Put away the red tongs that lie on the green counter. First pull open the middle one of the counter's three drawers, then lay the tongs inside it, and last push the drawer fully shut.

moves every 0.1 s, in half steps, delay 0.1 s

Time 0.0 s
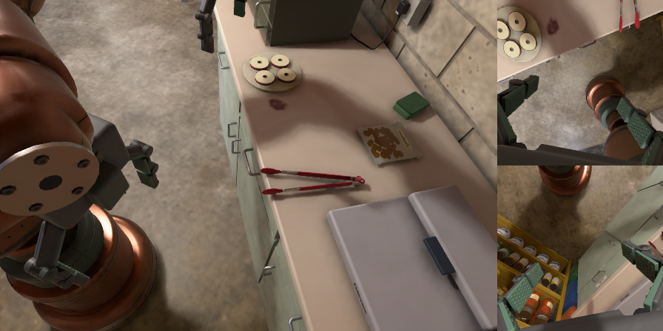C557 R463600285500600500542500591138e402545223 L494598396500600500459500409138e424541451

hold
R500504500e504512498 L498504499
R500514500e510534495 L500514500e501510498
R501532498e518558490 L501530498e501526498
R501546498e521576489 L501546498e504542500
R501560498e522586488 L501558498e507558504
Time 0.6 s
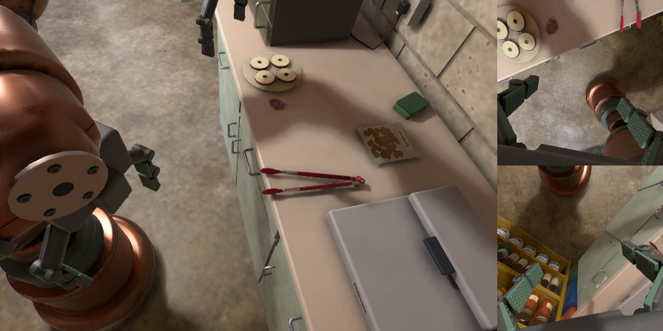C557 R463603285500600500542500591138e404550222 L494601396500600500458500409138e424543451

R500562500e522586488 L500562500e510566506
R500558500e521578489 L500558500e512568507
R500552500e517570492 L500552500e514568508
R501548498e517564492 L500548500e514568508
R498548499e517562492 L500544500e516570508
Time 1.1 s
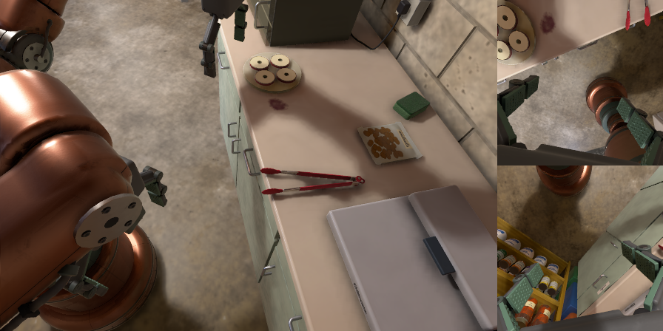C557 R463616285500600500542500591138e409568220 L495614396500600500459500409138e426557453

R498546499e516562493 L498546499e518574509
R498546499e517560492 L498544499e520578510
R500546500e519562493 L498548499e521584511
R500546500e519562493 L499546502e528594512
R499544502e520564494 L499546502e535606512
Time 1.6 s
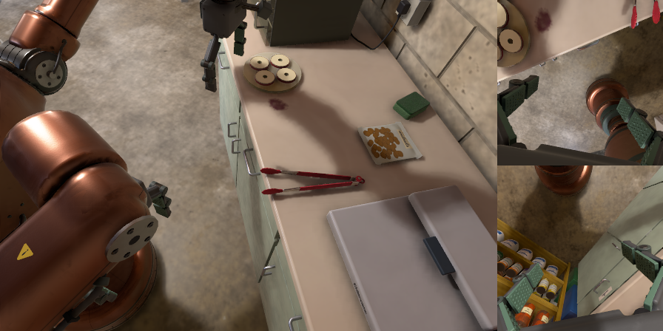C557 R463627285500600500542500591138e412582218 L495625396500600500459500409138e430574456

R497540501e519560493 L497542501e540612511
R497534501e519556495 L497536501e541610506
R497522501e518548497 L494524501e535590500
R497508501e512530500 L497508501e520550498
Le508516498
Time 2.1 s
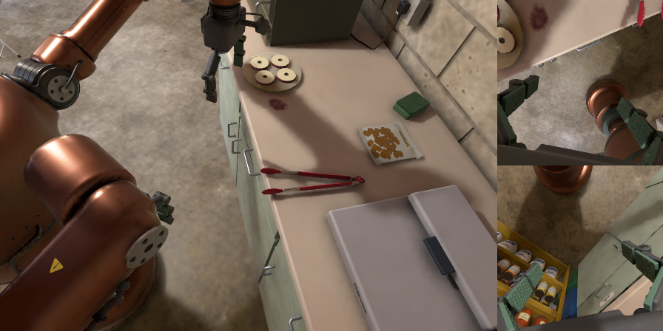C557 R463635285500600500542500591138e416595216 L495633396500600499459500409138e439599458

hold
hold
hold
hold
R507512516506504499460e502498504 L509500489499498497460
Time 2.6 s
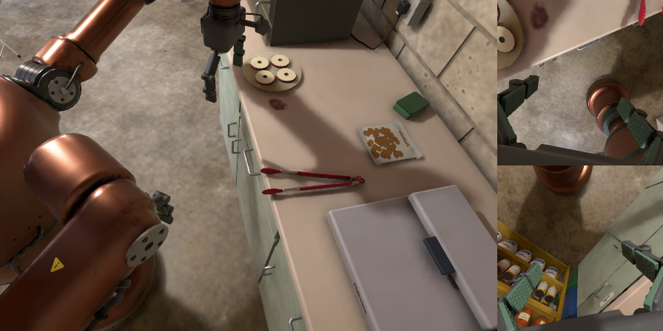C557 R463635285500600500542500591138e417597216 L495633396500600500459500409138e440601458

R514526534511508497460e502498504 L521500478499496494460e467414482
R528546562518512494460e513512510 L538500465499492490460e450364460
R538560580523516493460 L551502456498488487460e458364443
R544568596529518492460 L561502446498486485460e479386431
R548572601531520491460 L569504442494486482460e499414429
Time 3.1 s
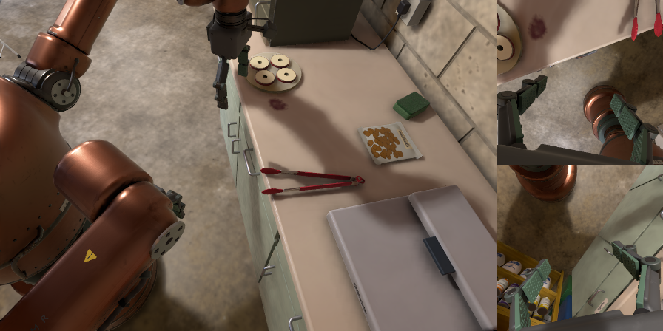C557 R468643296503599511549489587109e419598218 L501633390505600500464502407113e433581452

R549572603532520489460 L572504437494486482461e509432428
R549572603532522489460 L574502433495486481500
R549572603531522488460 L574502430495486481500e526460431
R549572603532522489460 L574504430494486480500e535480444
R549572603532520489461 L574504433494484480500e542498455
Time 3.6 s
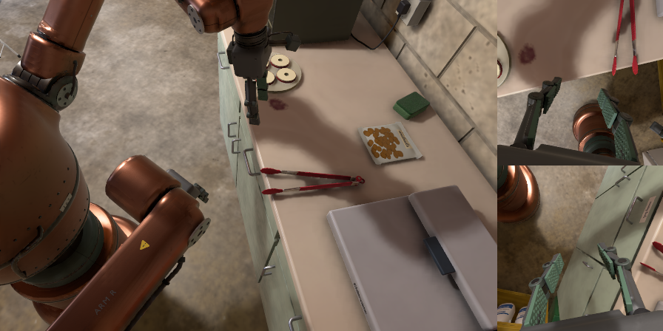C557 R479659319513594532560467573064e426612224 L517634376518598499474504403070e435565434

R549572603532520489500 L573504435494484480500e547508458
R550572602532522489500 L573506435495484481500e547514458
R550572602532522489500 L573510435495486481500e548518457
R550572602531522491500 L572518437494484480500e549522460
R549572603531522488500 L569526437495484478500e549526462
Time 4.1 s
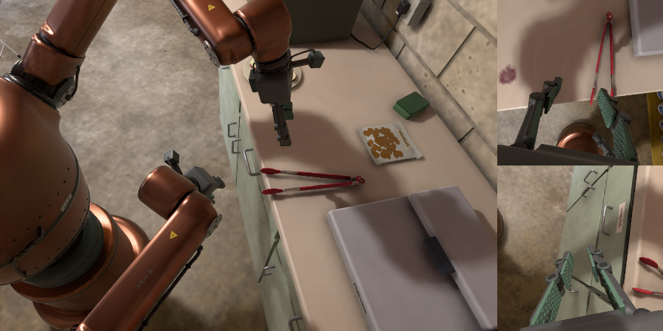C557 R490676342525583550567448553030e431628232 L534635362531595499486504401070e445565423

R549572603531522488500 L565536441495484478500e549532467
R547572602531522488500 L559544447494484480500e548538471
R548570598531520491500 L553550453494486482500e545542476
R546566592530520490500 L544548459496488483500e537536478
R537554577524516491500 L532542471497490486500
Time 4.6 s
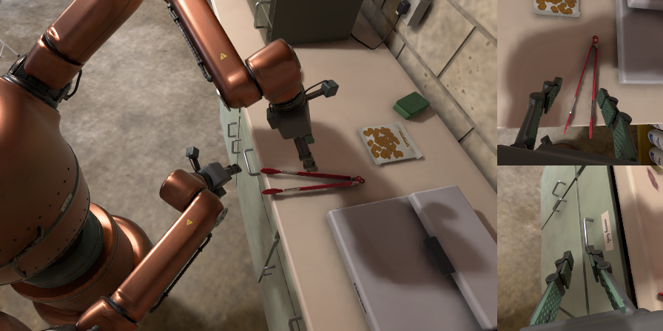C557 R501692365539568562570434528030e433645246 L547644350544590501499502400070e456572414

R526540556517514492500 L524534477496492488500
R516520531510508495500 L513520487
hold
hold
hold
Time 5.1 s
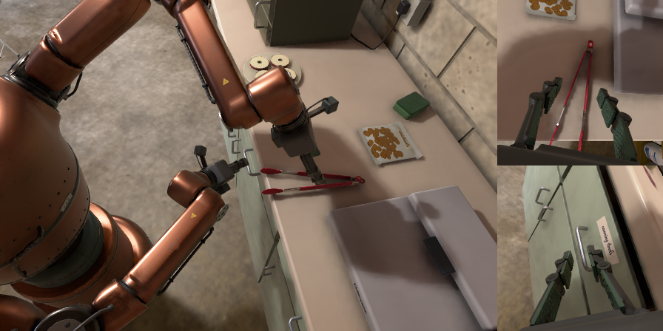C557 R505698374546560565569430516030e432654255 L552650346550587502504500400070e460575411

hold
R507508507 L501516498500500500491
R514514516 L504532498500498500500
R519524526 L509552496
R522526530 L515560498e520524487
R520526529 L519558500500498500500e524534491
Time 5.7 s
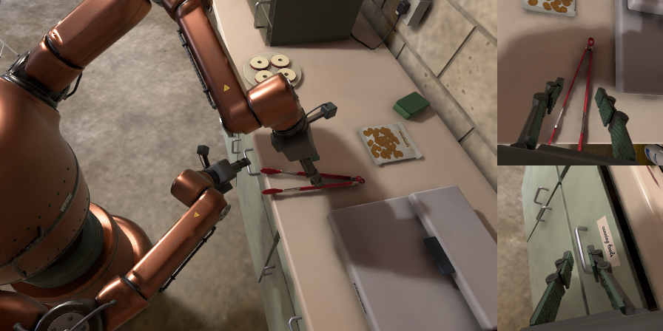C557 R507701376546560565569430516030e432656259 L552655346550587502504500400061e461576409

R519522526500502500470 L521548501501498498460e524536496
R514516518 L516534501501500498460e519532500
R509510512 L510520499500500500460
L506508499498500499460
R501500503501500498500 L502502501500500500460
